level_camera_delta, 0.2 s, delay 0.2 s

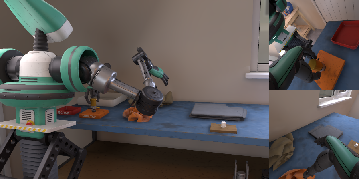R 108 218 1440, -9 82 57, 99 0 16, 96, tips 15 -12 123, 21 106 124, 4 106 125, -13 107 122, -28 104 102. L -266 335 1526, 3 100 -2, 75 -1 67, 43, tips 15 -17 124, 24 -75 125, 6 -76 125, -10 -40 66, -22 -39 60. Base. Camera 429, -1 18 98, 100 4 0

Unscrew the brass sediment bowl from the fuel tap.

R500500500t500500500i500500500m500500500r500500500l500500500 L500500500500500500489t500493500i500505501m500505500r500500500l500500500 B500500500
